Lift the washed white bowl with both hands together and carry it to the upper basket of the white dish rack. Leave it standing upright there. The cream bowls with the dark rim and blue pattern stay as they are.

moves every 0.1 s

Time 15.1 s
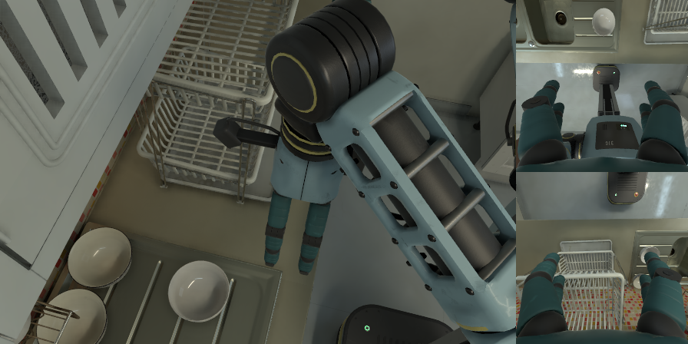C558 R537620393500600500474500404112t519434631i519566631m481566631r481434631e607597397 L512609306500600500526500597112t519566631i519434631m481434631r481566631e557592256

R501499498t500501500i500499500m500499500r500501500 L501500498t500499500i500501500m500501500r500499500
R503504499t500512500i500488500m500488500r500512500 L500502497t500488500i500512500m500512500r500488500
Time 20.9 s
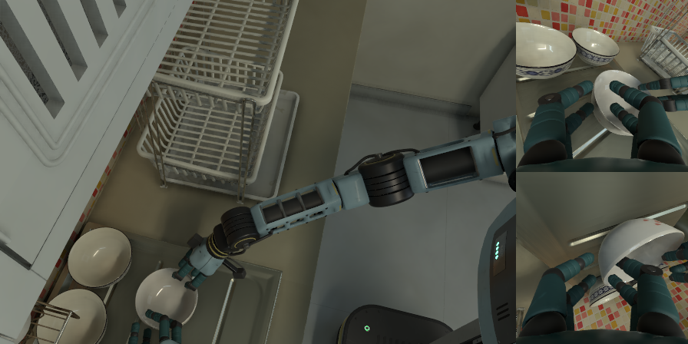C558 R459743330441579484471461413018t519483631i519517632m481516631r481484631e565683357 L442737301455541579574467559020t519517631i519481631m481481631r481519631e535683234

Rt500505500i500501500m500494500r500506500 Lt500495500i500504500m500504500r500496500
Rt500505500m500494500r500506500 Lt500495500i500504500m500504500r500496500
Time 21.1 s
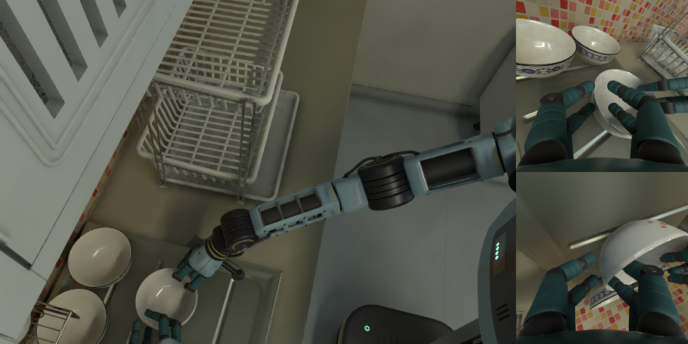C558 R458745330441579484471461413016t519486631i519518631m481513631r481488631e564681354 L442738302455541579574467559015t519514631i519483631m481483631r481517631e535684238

Rt500505500i500501500m500494500r500506500 Lt500495500i500504500m500501500r500496500
Rt500505500m500494500r500506500 Lt500495500i500504500m500499500r500496500
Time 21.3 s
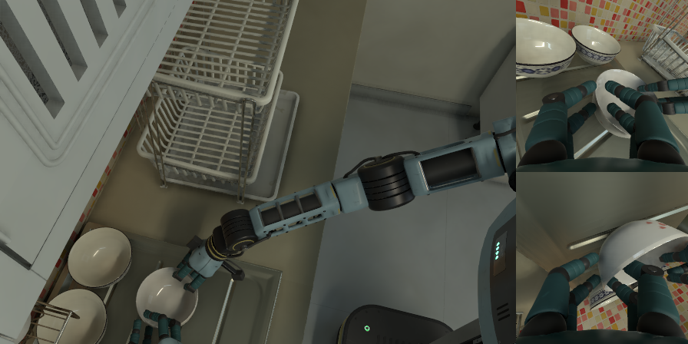C558 R458745330441579484471461413013t519489631i519519631m481510632r481491631e564681354 L442738302455541579574467559009t519511631i519485631m481484631r481515631e535684239

Rt500505500m500499500r500506500 Lt500495500i500504500r500496500
Rt500505500m500500499 Lt500495500i500504500r500496500
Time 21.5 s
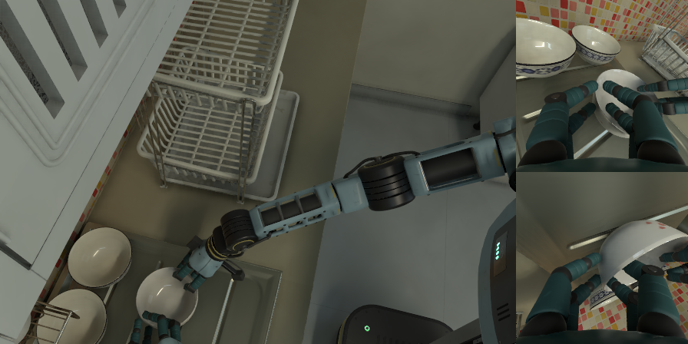C558 R458745330441579485471461413010t519492631i519519631m481510632r481493632e564681354 L442738302455541579574467559004t519508631i519488631m481483631r481513631e534684239

Rt500502499i500496499m500494498r500505498 Lt500496500i500504500r500496500
Rt500507496i500485495m500482492r500514492 Lt500497500i500504500r500496500
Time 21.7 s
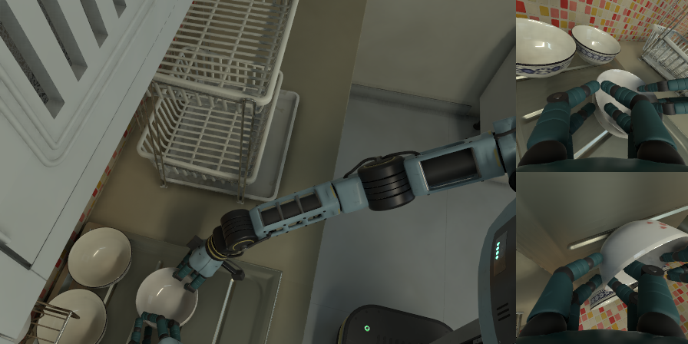C558 R458745330441579485471461413007t519494631i519517631m481510632r481494632e564681354 L442738302455541579574467559000t519505631i519490631m481483631r481510631e534684239

Rt500514491i500474488m500471484r500524484 Li500504500r500496500
Rt500517489i500471484m500466478r500531478 Li500504500r500496500
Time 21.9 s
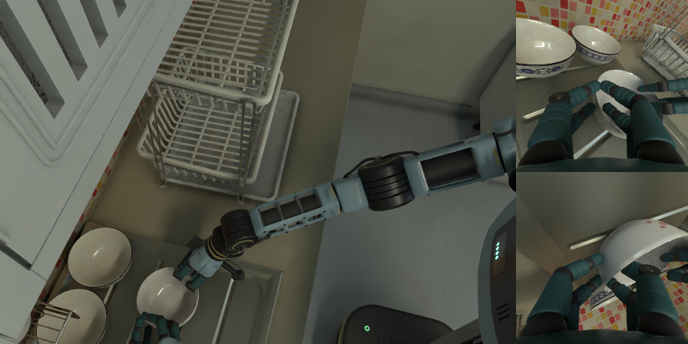C558 R458745330441579485471461412000t519496629i519512629m481508631r481495631e564681354 L442738302455541579574467559000t519505631i519491631m481483631r481508631e534684239

Ri500475485 Li500501500m500501500r500499500
Rt500515491i500475486m500467478 Lt500492497i500510496m500510497r500492496
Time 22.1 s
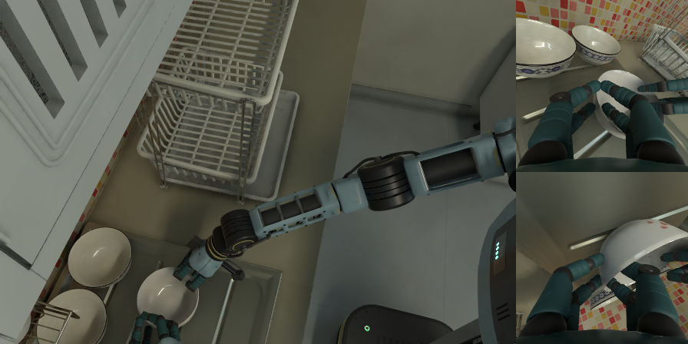C558 R458745330441579485471461412000t519497628i519511629m481508631r481495631e564681354 L442738302455541579574467559000t519505631i519491631m481483631r481507631e534684239

Lt500496498i500505497m500506498r500497498
Ri500476486 Lt500496499i500505498m500504499
Rm500467477 Lt500496499
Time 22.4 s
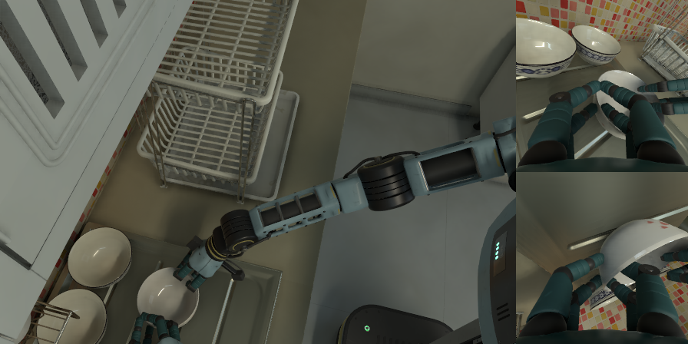C558 R458745330441579485471461412000t519497628i519511629m481508631r481495631e564681354 L442738302455541579574467559000t519504631i519491631m481487630r481506630e534684239

R503496501e498495501 L503496500e499496504
R503490501e498489501 L503490500t500497498e499490504
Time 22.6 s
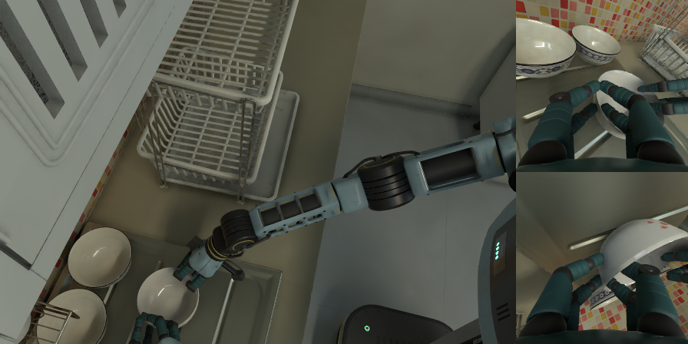C558 R458745330441579485471461412000t519497628i519511629m481508631r481495631e564681354 L442738302455541579574467559000t519503631i519491631m481487630r481506630e534683239

R503481501e498481500 L503481500e499481504
R503472501e499475501 L503472500e499474501
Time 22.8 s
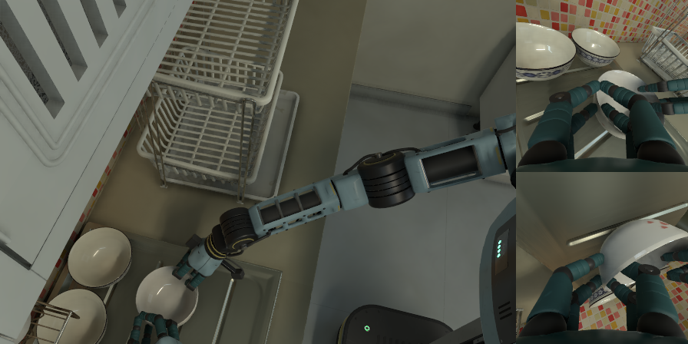C558 R458742330441579485471461412000t519497628i519511629m481508631r481495631e564679354 L442735302455541579574467559000t519504631i519491631m481487630r481506630e534681238

R504464500e500473504 L504464500i500505498e499471495
R504464500e500472504 L504464500e499470496
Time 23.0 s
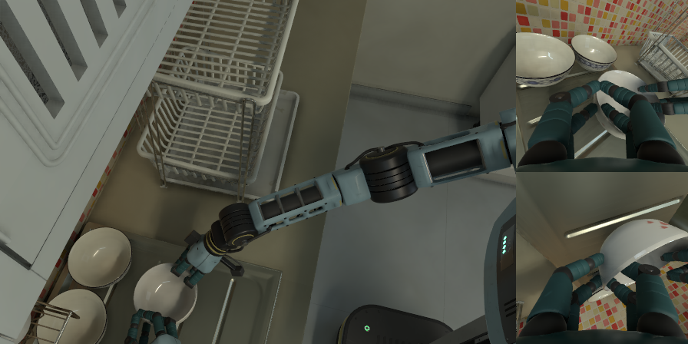C558 R458736330441579485471461412000t519497628i519511629m481508631r481495631e564675355 L442729302455541579574467559000t519504631i519491631m481487630r481506630e534677237

R503467501e500472501 L504467500e499470500
R503469501e499471499 L503469500t500498499e499471503
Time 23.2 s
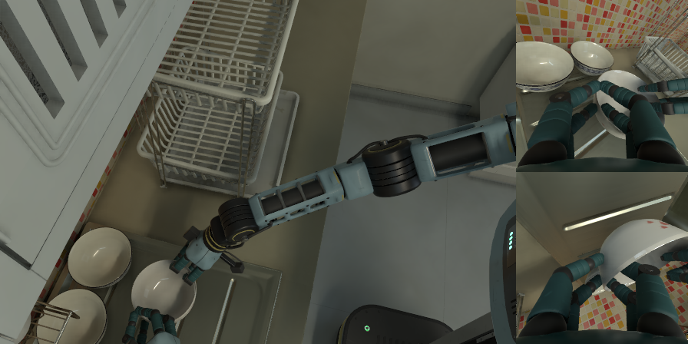C558 R458731330441579485471461412000t519497628i519511629m481508631r481495631e564670356 L442724302455541579574467559000t519504631i519491631m481487630r481506630e534672236

R503470501e499471498 L503470500i500504498e499471505
R503469501e499470499 L503469500e500471504
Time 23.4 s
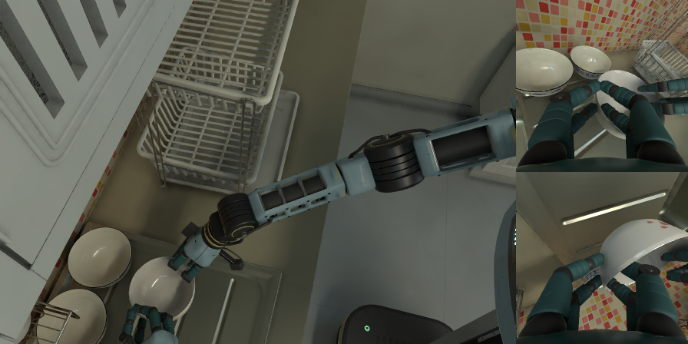C558 R458727330441579485471461412000t519497628i519511629m481508631r481495631e564666356 L442720302455541579574467559000t519504631i519491631m481487630r481506630e534667236

R503470501e499469498 L503470500e499471505
R503474501e498469495 L503473500e499472510
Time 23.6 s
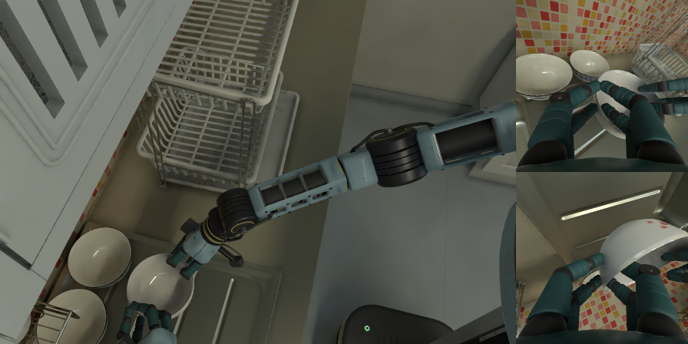C558 R458722330441579485471461412000t519497628i519511629m481508631r481495631e564661356 L442715302455541579574467559000t519504631i519491631m481487630r481506630e534663236

R503481501e498472492 L503481500e499477514
Re498481493
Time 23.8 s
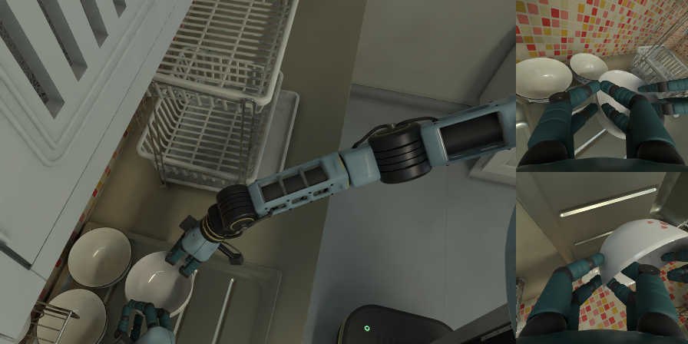C558 R458719330441579485471461412000t519497628i519511629m481508631r481495631e564657355 L442712302455541579574467559000t519504631i519491631m481487630r481506630e534659237

R503495501t500514492
hold
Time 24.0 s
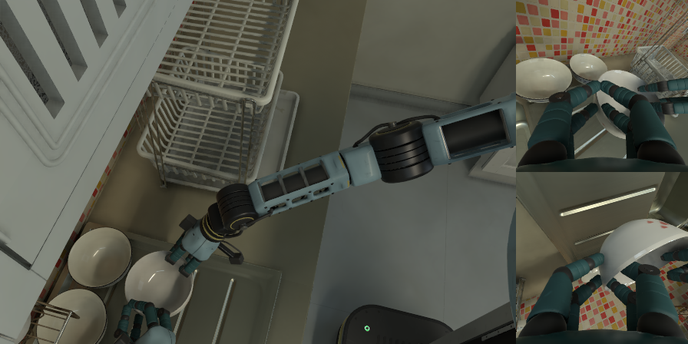C558 R458719330441579485471461412000t519497628i519511629m481508631r481495631e564655354 L442712302455541579574467559000t519504631i519491631m481487630r481506630e534657238

hold
hold
hold
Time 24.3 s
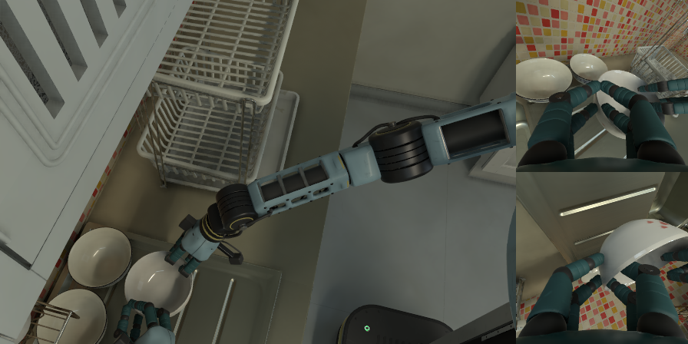C558 R458719330441579485471461412000t519497628i519511629m481508631r481495631e564655354 L442712302455541579574467559000t519504631i519491631m481487630r481506630e534657238

hold
hold
Lt500498499e501503506
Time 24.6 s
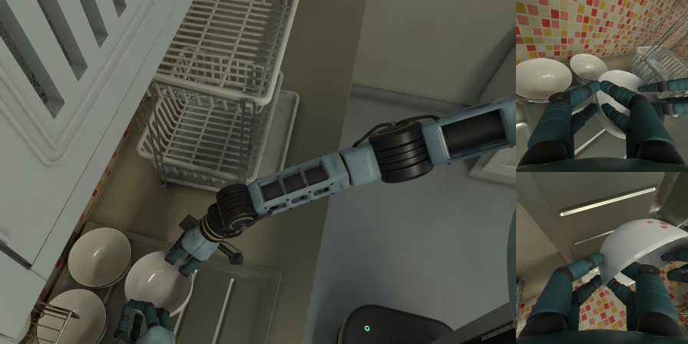C558 R458719330441579485471461412000t519497628i519511629m481508631r481495631e564655354 L442712302455541579574467559000t519504631i519491631m481487630r481506630e534657238

Li500503498
R504496501 L505496501e504508502
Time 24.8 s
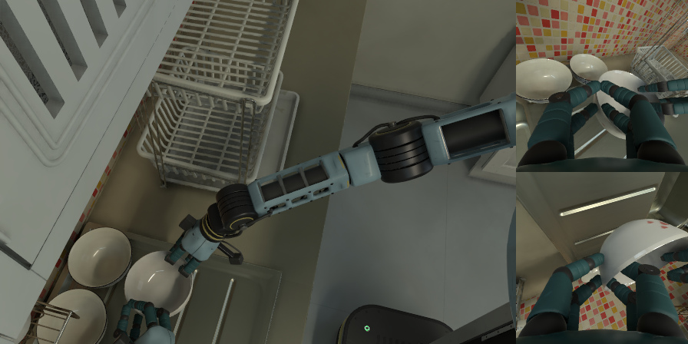C558 R458719330441579485471461412000t519497628i519511629m481508631r481495631e564655354 L442712302455541579574467559000t519504631i519491631m481487630r481506630e535658239

R508490502i500476487m500466476r500530478 L508490501e506509488
R514481502 L514481502
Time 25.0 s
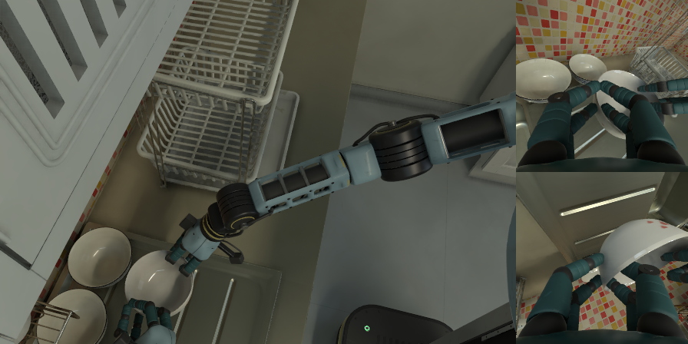C558 R459718331441579485471462412000t519496628i519511629m481508631r481495631e564656356 L443711302455542579574467559000t519504631i519491630m481487630r481506629e536659237

R523468504 L522468503
R531457506 L531456504
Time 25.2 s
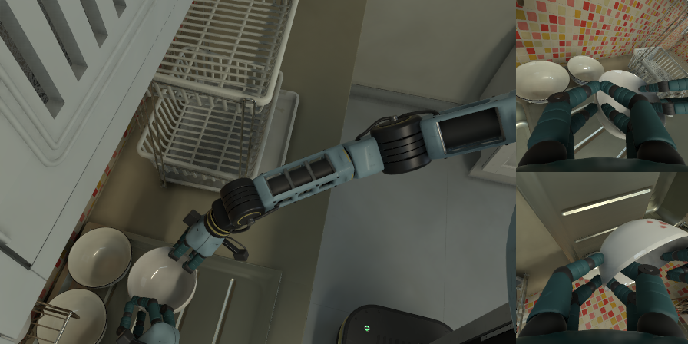C558 R462713331441579485471461412000t519497628i519511629m481508631r481495631e567659361 L445706303454542579573468560000t519504631i519491630m481487630r481506630e537660230

R537448508499499501500 L538447507500499500500
R540444511 L542443509
